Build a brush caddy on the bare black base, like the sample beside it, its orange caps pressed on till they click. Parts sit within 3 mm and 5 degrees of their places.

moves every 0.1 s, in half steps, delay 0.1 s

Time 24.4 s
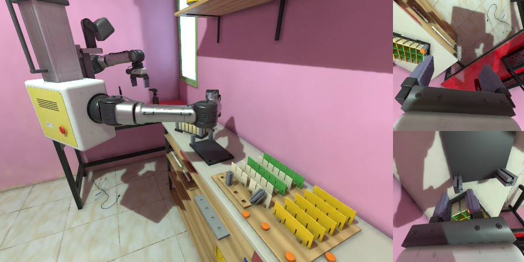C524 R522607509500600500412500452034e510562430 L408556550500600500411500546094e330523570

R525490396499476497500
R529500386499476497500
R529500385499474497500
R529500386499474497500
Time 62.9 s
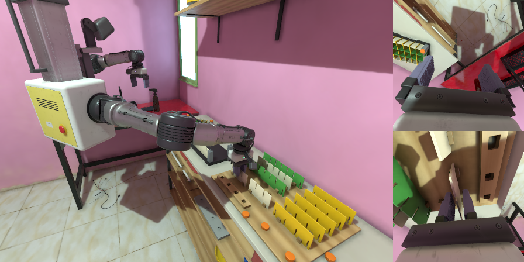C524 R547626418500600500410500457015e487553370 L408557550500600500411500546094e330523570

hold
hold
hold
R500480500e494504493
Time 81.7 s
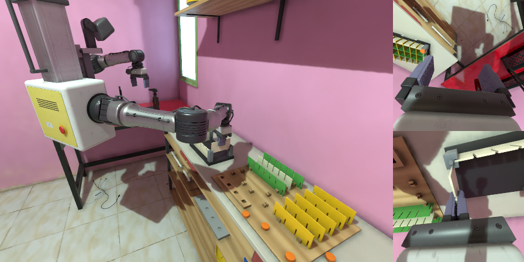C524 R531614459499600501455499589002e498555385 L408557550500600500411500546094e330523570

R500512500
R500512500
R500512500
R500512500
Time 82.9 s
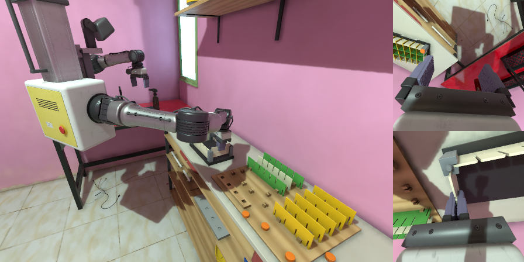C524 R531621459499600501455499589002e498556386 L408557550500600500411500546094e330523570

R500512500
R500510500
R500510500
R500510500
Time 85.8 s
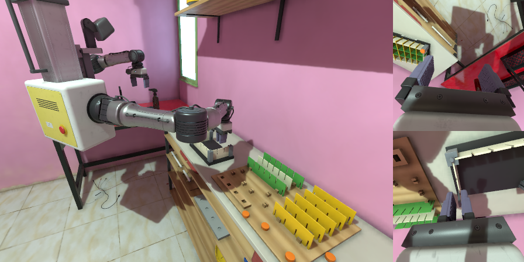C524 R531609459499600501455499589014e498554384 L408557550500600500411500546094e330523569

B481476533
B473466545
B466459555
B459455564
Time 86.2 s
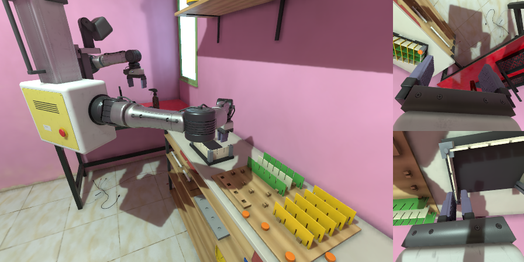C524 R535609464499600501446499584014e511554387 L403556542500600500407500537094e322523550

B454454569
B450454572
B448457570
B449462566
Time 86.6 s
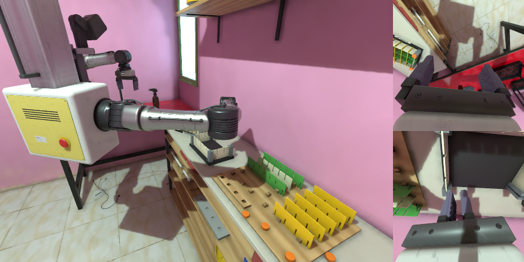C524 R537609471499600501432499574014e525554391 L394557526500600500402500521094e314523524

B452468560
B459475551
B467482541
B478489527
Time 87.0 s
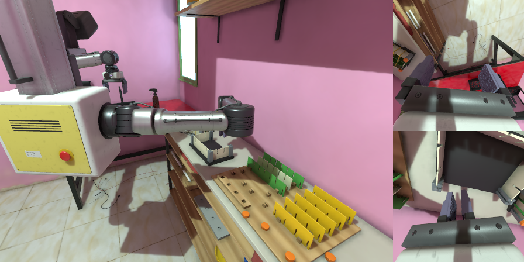C524 R535609477499600500420499559014e539554396 L385557503500600500400500502094e305523484

B490495513
hold
hold
hold
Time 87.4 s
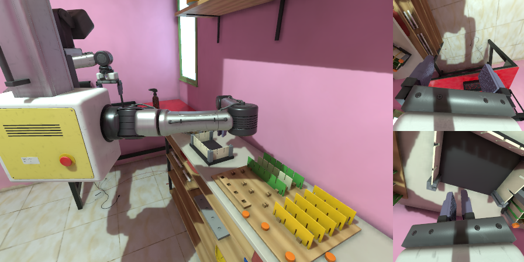C524 R534609478499600501418499557014e540554397 L383557500500600500400500498094e304523480

hold
hold
hold
hold
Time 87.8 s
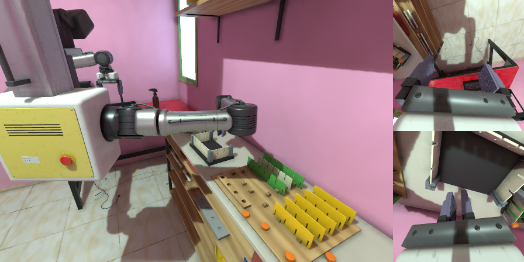C524 R534609478499600501418499557014e540554397 L383557500500600500400500499094e304523480

hold
hold
R512500486500492500512
R527498470500484500500
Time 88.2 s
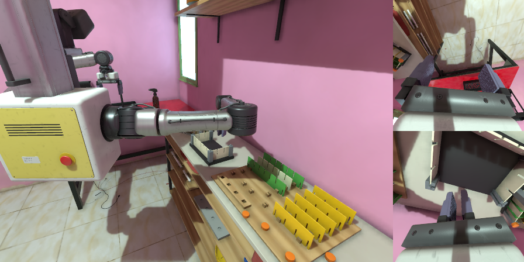C524 R534609478499600501417499556014e540554396 L383557500500600500400500499094e304523480

R547496448500474500500
R561496434500466500500
R569496424500462500500
R572496423500460500500
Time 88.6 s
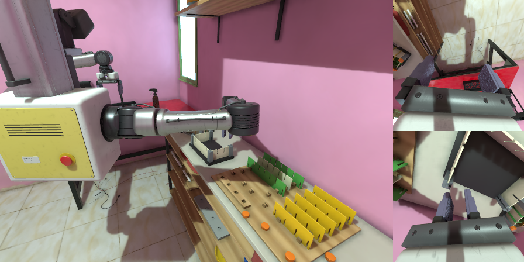C524 R544608467499600500408499539026e538549385 L383557500500600500400500499094e304523480

R569496424498460499500
R569494424501460498500e486486445
R570496423501460498500
R569496424500460500500
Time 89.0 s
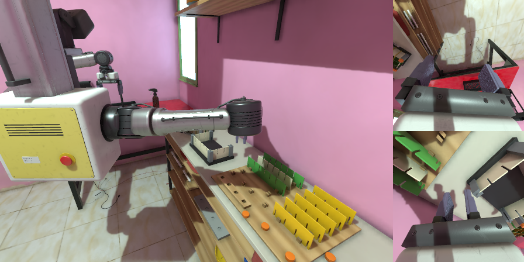C524 R559607452499600501401499511026e535545373 L383556500500600500400500499094e304523480

R569496424498460499500
R571494425501460498500
R571494425501458498500
R569496426500458500500
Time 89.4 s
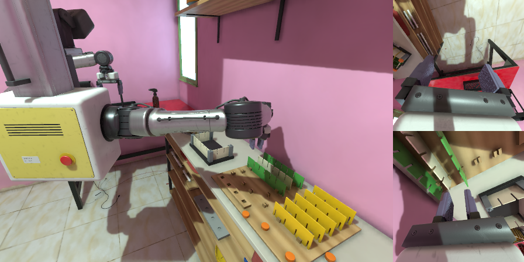C524 R573606436500600500401500483026e533544366 L383557500500600500400500499094e304523480

R558500435498462499500
R546508450499468497500
R531530465501478498500
R520550478e504518501
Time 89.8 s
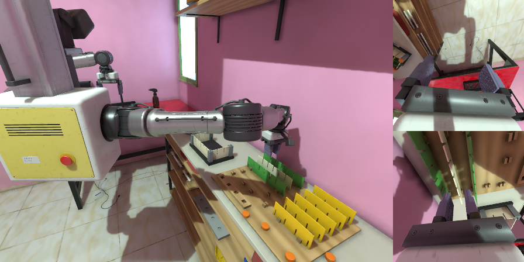C524 R585607424500600500409500459026e532544364 L383557500500600500400500499094e304523480

R511548489e505520504
R503532497
R500514500
R500506500
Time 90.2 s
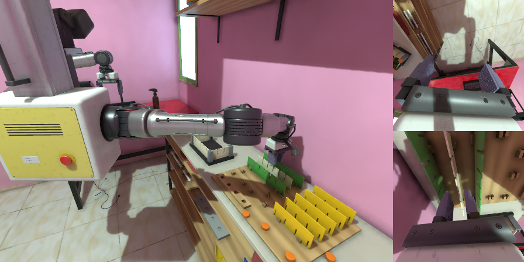C524 R586616422500600500410500457026e533547364 L382556500500600500400500499094e304523480

hold
hold
R499514502
R499528502498500499500
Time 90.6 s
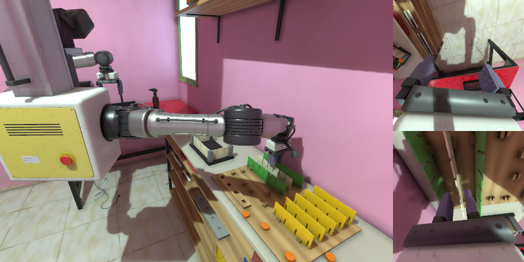C524 R587617422500600500410500457026e533547365 L383557500500600500400500499094e304523480

R499540502
R500542500
R500536500
R500524500
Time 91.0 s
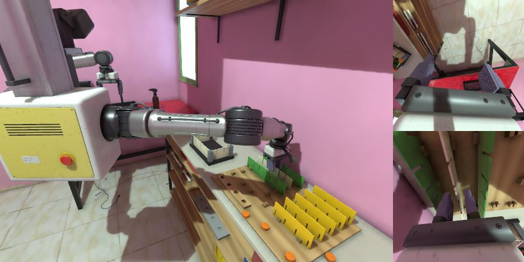C524 R586625422500600500410500457026e534549367 L382557500500600500400500499094e304523480

R500512500
hold
hold
R500498500500500500474
hold
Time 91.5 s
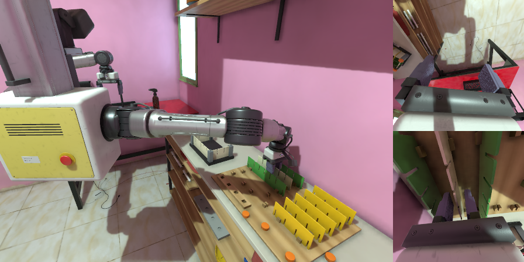C524 R586626422500600500410500457026e534550367 L383557500500600500400500499094e304523480

hold
hold
hold
hold
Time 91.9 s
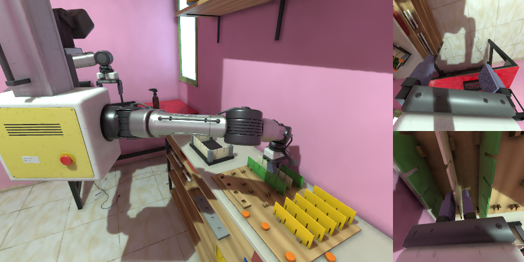C524 R586626422500600500410500457008e534550367 L383557500500600500400500499094e304523480

hold
hold
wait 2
R500482500
R500460500
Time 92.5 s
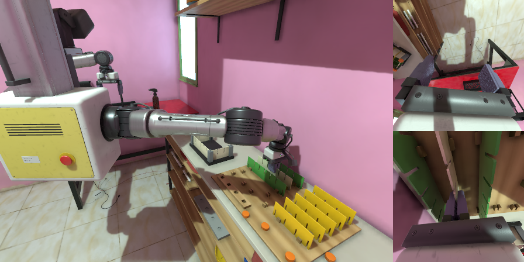C524 R586626422500600500410500457002e534549367 L383557500500600500400500499094e304523480

R501434498
R500416500
R499402502
R494400509
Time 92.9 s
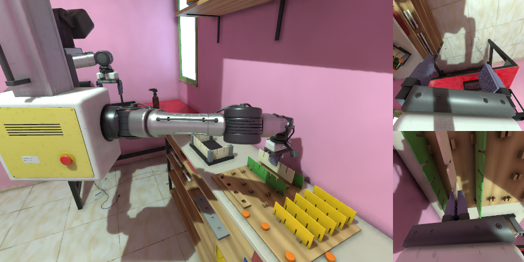C524 R586612422501600500410500457002e532545364 L383557500500600500400500499094e304523480

R476422533
R454450561e504496512
R435478582
R427494589
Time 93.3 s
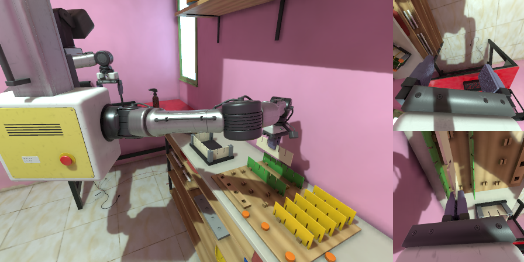C524 R580597430501600499410500457002e532543365 L383557500500600500400500499094e304523480

R426500593499498502500
R428500594
R428500594502498501500
R426502593
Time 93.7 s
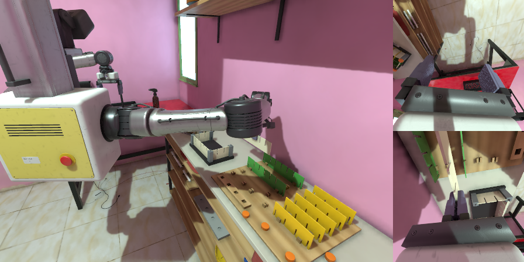C524 R565597449500600499410500457002e536544375 L383556500500600500400500499094e304523480

R426502593
R426502593499498502500
R428500592
R428500592500498500500
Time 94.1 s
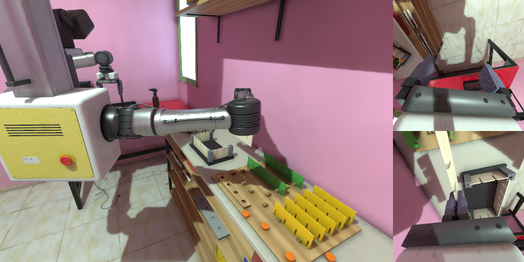C524 R552597466500600500410500456002e538548385 L383557500500600500400500499094e304523480

R428502592
R431508586
R448526565
R468542541
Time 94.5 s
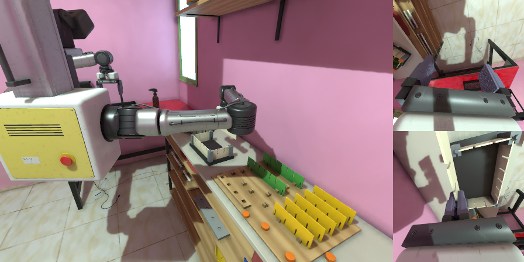C524 R537598484500600499411500455002e540555403 L383557500500600500400500499094e304523480

R487544516
R497532503
R500516500
R500504500
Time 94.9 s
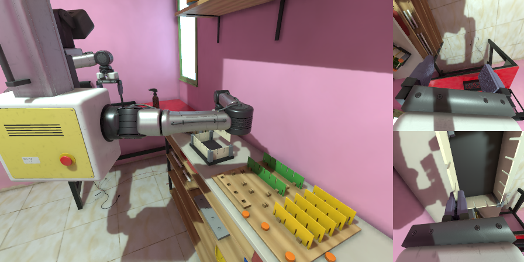C524 R533605489500600499411500455002e539559408 L382557500500600500400500499094e304523480

hold
hold
R500500500500498500500
R501502498
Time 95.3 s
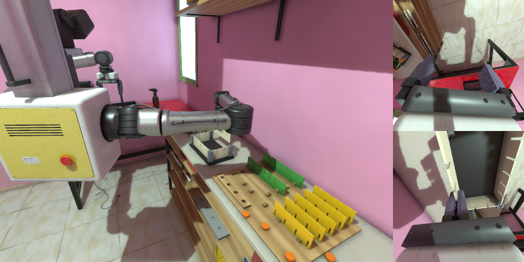C524 R533606489500600500411500455002e539559408 L383557500500600500400500499094e304523480

R501506498500498500500
R501510498
R500510500
R500510500
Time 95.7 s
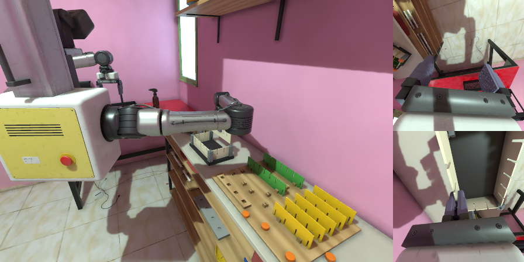C524 R533608489500600499411500454002e539559408 L383557500500600500400500499094e304523480

R500510500
R500512500
R500512500
R500512500
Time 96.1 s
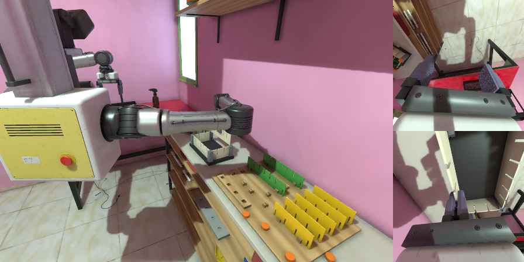C524 R533610489500600500411500454002e539559408 L383557500500600500400500499094e304523480

R500512500
R500512500
R500512500
R500510500
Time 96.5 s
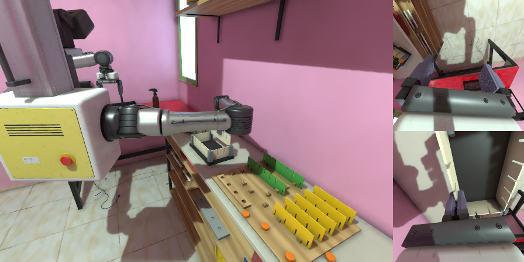C524 R533612489500600500411500454002e539559408 L383557500500600500400500499094e304523480

R500510500
R500510500
R500512500
R500512500
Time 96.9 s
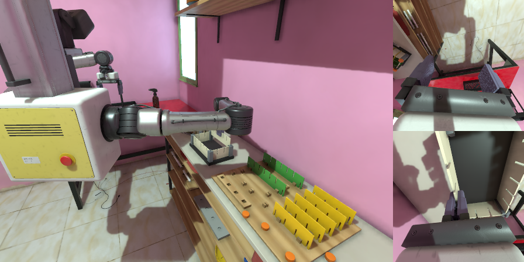C524 R533615489500600500411500454002e539559408 L383557500500600500400500499094e304523480

R500512500
R500510500
R500510500
R500512500
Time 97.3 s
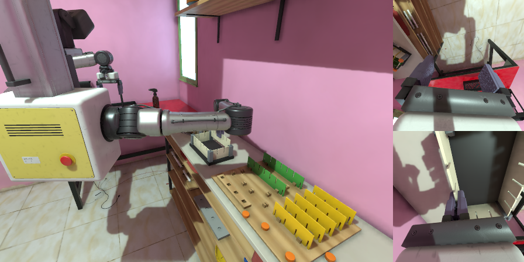C524 R533617489500600500411500454002e539560409 L383557500500600500400500499094e304523480

R500512500
R500512500
R500510500
R500510500
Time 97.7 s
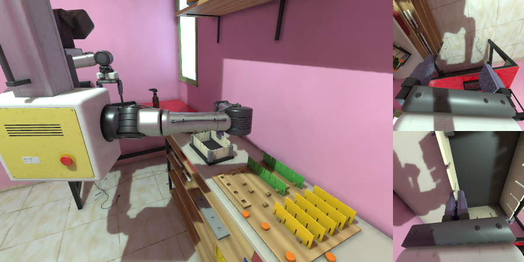C524 R533620489500600499411500454002e539560409 L383557500500600500400500499094e304523480

R500510500
R500512500
R500512500
R500512500
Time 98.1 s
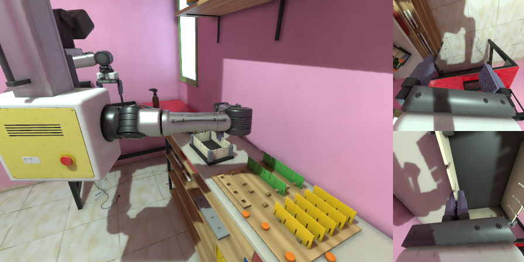C524 R533622489500600500411500454002e539561409 L383557500500600500400500499094e304523480

R500510500
R500510500
R500510500
hold
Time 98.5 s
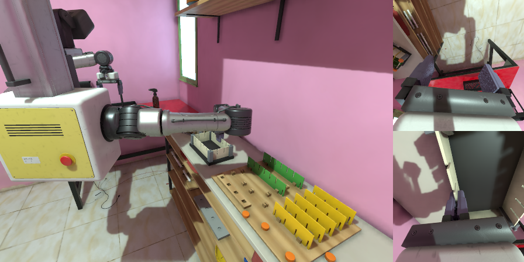C524 R533624489500600500411500454002e539561410 L383557500500600500400500499094e304523480

R500502500
hold
hold
R500500500500500500512
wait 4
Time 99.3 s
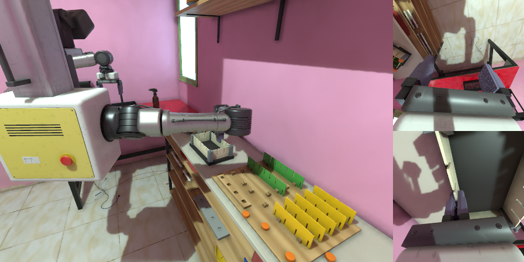C524 R533624489500600499411500454008e539561410 L383557500500600500400500499094e304523480

hold
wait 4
R500482500
R500462500
R502436501
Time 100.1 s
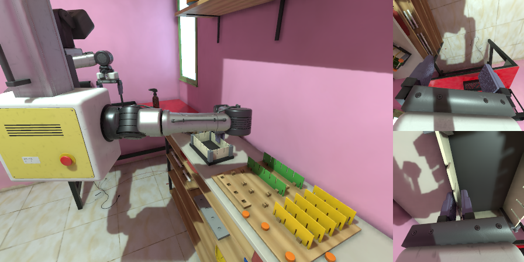C524 R533622489500600499411500454014e539561409 L382557500500600500400500499094e304523480

R506422496500500500512
R524426477
R545444458
R567470436e503468439
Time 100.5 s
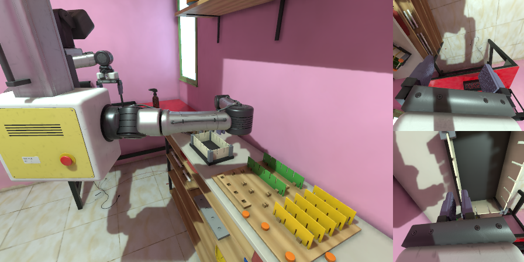C524 R536608487500600500411500454024e540556404 L382556500500600500400500499094e304523480

R577490426500502500500e499470433
R581500423e496472434
R582502421
R581500423
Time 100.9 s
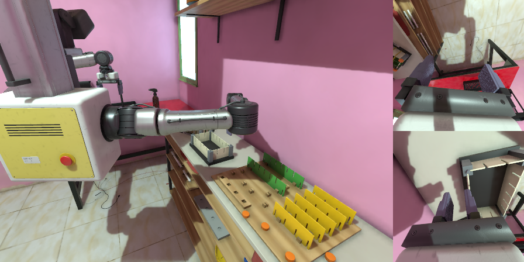C524 R551606472500600500411500455026e539550390 L383557500500600500400500499094e304523480

R583500423500502500500
R583500422
R582500421
R581500423
